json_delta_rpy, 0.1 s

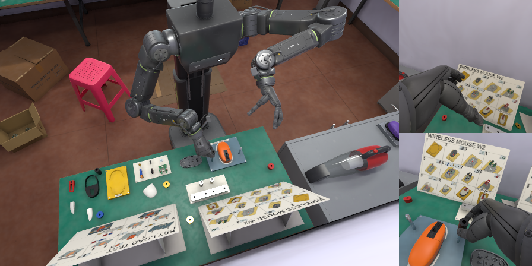R 446 -115 106, 12 47 -87, 97 -24 0, 5, tips 13 28 104, 13 53 105, 6 38 53, -9 35 47, -18 35 43. L 502 36 370, 42 -62 -66, -85 -53 -5, 81, tips 13 10 103, 18 -89 104, 3 -89 105, -11 -90 102, -24 -88 86. Base. Camera 823 -335 1028, -46 19 -87, 37 93 0

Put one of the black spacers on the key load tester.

{"right": {"position": {"x": -0.4, "y": 0.0, "z": -2.3}, "grip": 0.00}}
